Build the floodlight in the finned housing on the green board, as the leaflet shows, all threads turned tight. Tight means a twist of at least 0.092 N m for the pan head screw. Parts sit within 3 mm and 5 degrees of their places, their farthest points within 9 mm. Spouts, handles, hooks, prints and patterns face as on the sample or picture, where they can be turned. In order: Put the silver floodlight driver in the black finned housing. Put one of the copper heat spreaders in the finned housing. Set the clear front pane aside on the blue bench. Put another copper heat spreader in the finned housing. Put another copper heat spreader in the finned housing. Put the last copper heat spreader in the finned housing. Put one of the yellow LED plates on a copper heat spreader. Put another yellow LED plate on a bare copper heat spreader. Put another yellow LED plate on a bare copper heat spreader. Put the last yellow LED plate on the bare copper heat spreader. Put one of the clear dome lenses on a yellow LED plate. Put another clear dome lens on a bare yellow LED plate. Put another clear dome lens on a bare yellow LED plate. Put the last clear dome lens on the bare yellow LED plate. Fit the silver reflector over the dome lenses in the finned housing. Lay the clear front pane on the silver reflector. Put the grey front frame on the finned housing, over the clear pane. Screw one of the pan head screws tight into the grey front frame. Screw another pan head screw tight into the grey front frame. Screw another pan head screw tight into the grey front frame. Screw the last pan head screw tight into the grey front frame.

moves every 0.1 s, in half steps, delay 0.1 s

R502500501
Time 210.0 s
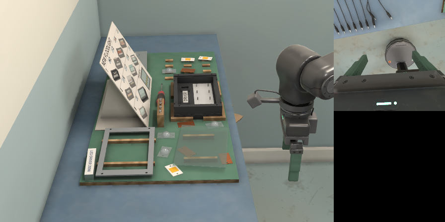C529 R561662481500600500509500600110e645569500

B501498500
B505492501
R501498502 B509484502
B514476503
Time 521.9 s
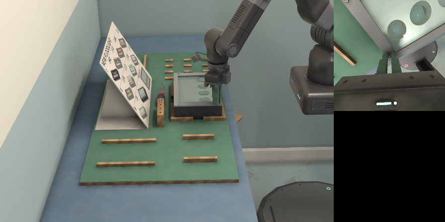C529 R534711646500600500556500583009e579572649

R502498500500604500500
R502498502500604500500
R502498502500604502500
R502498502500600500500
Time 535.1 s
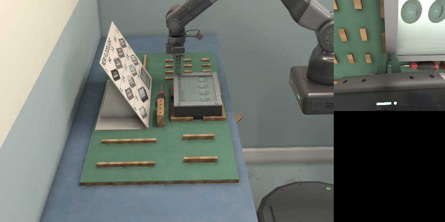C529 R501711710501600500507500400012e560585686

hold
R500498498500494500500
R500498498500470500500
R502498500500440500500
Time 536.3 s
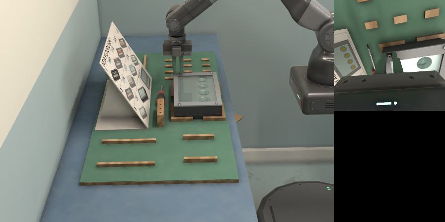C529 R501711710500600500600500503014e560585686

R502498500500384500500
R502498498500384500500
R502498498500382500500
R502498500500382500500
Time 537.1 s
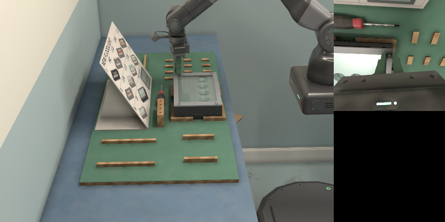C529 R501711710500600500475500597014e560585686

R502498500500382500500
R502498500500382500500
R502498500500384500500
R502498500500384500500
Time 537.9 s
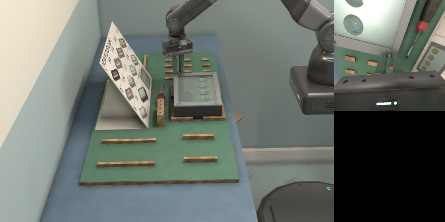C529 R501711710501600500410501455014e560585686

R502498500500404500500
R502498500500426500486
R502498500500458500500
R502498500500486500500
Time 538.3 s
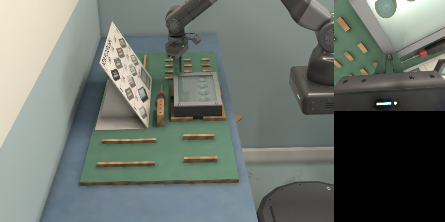C529 R501711710501600500463501407014e560585686

hold
hold
hold
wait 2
R502498500500530500500
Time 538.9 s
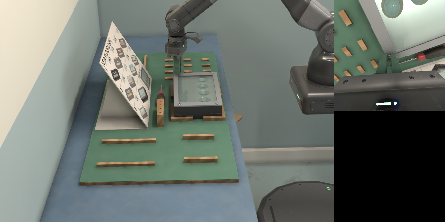C529 R501711710501600500469501405009e560585686

R502498500500562500500
R502498500500588502500
R502498500500608502500
R502498500500616500500
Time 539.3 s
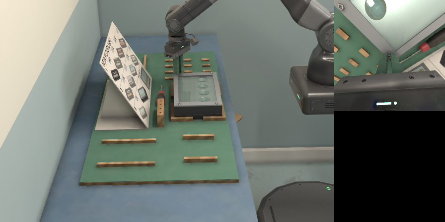C529 R501711710501600500433501426009e560585686

R502498500500616500500
R502498500500616500500
R502498500500616500500
R502498500500618500500
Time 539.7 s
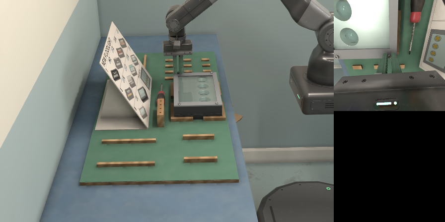C529 R501711710501600500400501505009e560585686

R502498500500618500500
R502498500502616500500
R502498500502616500500
R502498500500616500500
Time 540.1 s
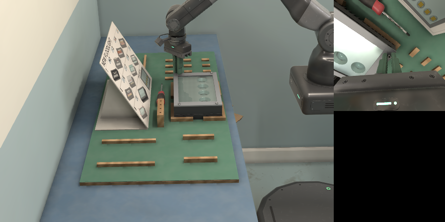C529 R501711710500600500441500581009e560585686

R502498500500616500500
R500498500500618500500
R500498500500618500500
R500498500500616500500
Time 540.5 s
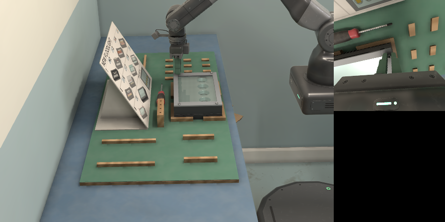C529 R501711710500600500526500596009e560585686

R500498500502616500500
R502498500502618500500
R502498500500618500500
R502498500500616500500
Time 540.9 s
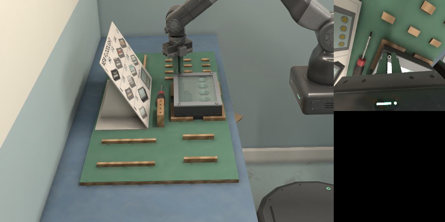C529 R501711710500600500592500540009e560585686

R502498500502616502500
R502498500502616500500
R502498500500616500500
R502498500500618500500
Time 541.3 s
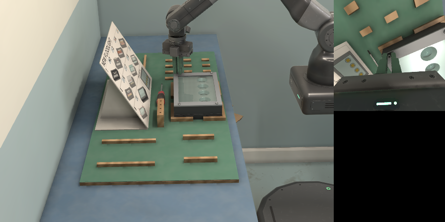C529 R501711710501600500589500454009e560585686

R502498500500614500500
R502498500502596500500
R502498500502574500510
R502498500500542500505
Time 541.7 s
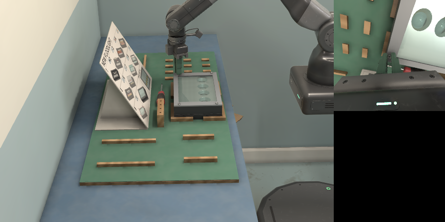C529 R501711710501600500526500403009e560585686

R502498500500514500500
hold
R502500500500494502500
R502500500500470502500
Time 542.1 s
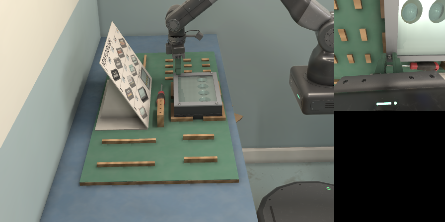C529 R501711710501600500507500400014e560585686

R502498500500440500500
R502498498500412500500
R502498498500394500500
R502498500500386500500
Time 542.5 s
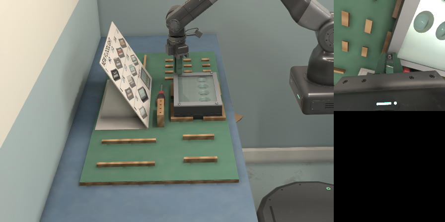C529 R501711710500600500548500412014e560585686

R502498500500382500500
R502498500500382500500
R502498500500384500500
R502500500500384500500
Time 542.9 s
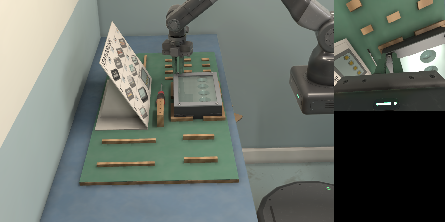C529 R501711710500600500598500481014e560585686

R502500500500384500500
R502498500500382500500
R502498500500382500500
R502498500500384500500
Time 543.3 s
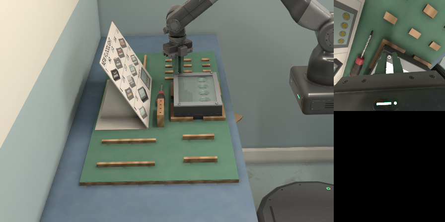C529 R501711710500600500576500565014e560585686

R502498500500384500500
R502498498500384500500
R502498498500384500500
R502498500500382500500
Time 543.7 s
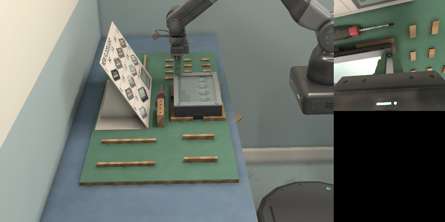C529 R501711710500600500498500600014e560585686

R502500500500382500500
R502500500500384500500
R502498500500384500500
R502498500500382500500
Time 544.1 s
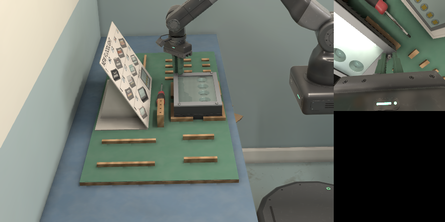C529 R501711710500600500420500561014e560585686

R502498500500382500500
R502498500500384500500
R502498500500384500500
R500498498500384500500
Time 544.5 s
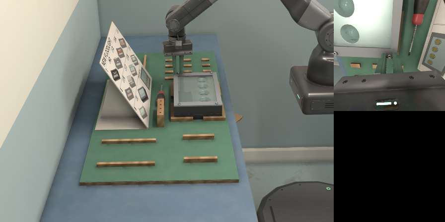C529 R501711710501600500403501476014e560585686

R500498498500386500500
R502500500498402500500
R502500500498426500486
R502498500500458502500
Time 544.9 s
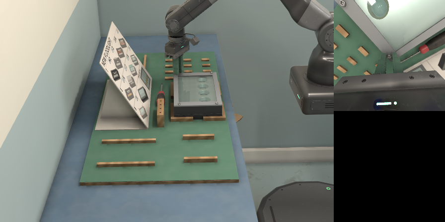C529 R501711710501600500453501412014e559585686

hold
hold
hold
hold
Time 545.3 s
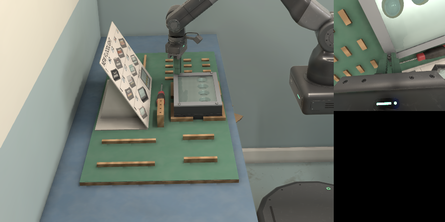C529 R501711710500600500470500405009e560585686

hold
hold
R502498500500530500500
R502498500500562500500
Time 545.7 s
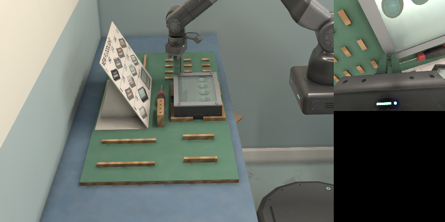C529 R501711710500600500466500406009e560585686

R502498500500588500500
R502498500500608500500
R502498500500616500500
R502498500500616500500
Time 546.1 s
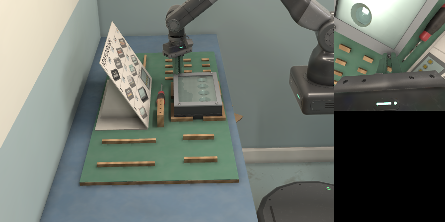C529 R501711710500600500413500451009e560585686

R502498500500616500500
R502498500500618500500
R502498500500618500500
R502498500500616500500
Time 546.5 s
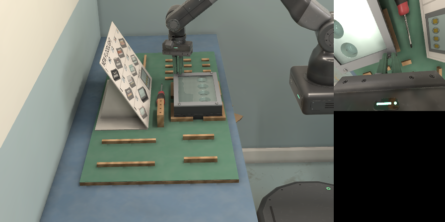C529 R501711710500600500407501538009e560585686

R502498500500616500500
R502498500502618500500
R500498500502618500500
R500498500500616500500
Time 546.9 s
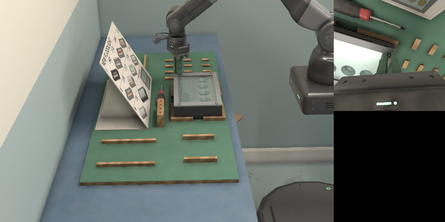C529 R501711710500600500471500596009e560585686

R500498500500616500500
R500498500500618500500
R500498500500618500500
R500498500502616502500
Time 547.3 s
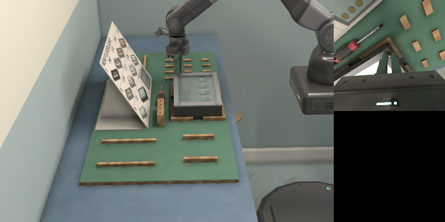C529 R501711710501600499557500582009e560585686

R500498500502616502500
R500498500500616500500
R502498500500618500500
R502498500502618500500
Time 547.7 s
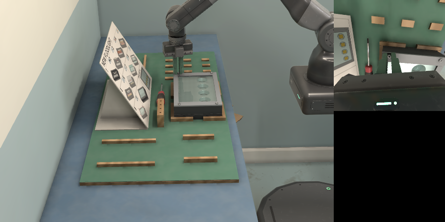C529 R501711710500600500600500507009e559585686

R502498500502616500500
R502498500500616502500
R502498500500618502500
R502498500502614500500
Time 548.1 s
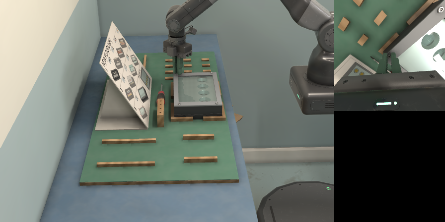C529 R501711710500600500568500427009e560585686

R502498500502596500500
R502498500500574500510
R502498500500542500505
hold
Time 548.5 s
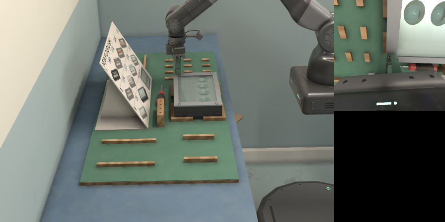C529 R501711710501600500509500400009e559585686

R502498500500502500500
hold
hold
R502500500500494500500
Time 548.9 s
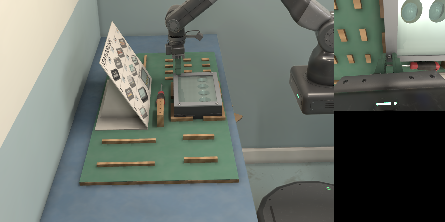C529 R501711710501600500506500400014e559585686

R502498500500470500500
R502496500500440502500
R502496500500412502500
R502498500500394500500
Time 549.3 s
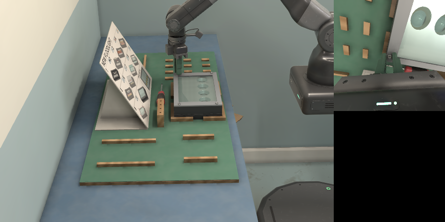C529 R501711710500600500538500408014e560585686

R502500500500386500500
R502500500500382500500
R502498500500382500500
R502498498500384500500
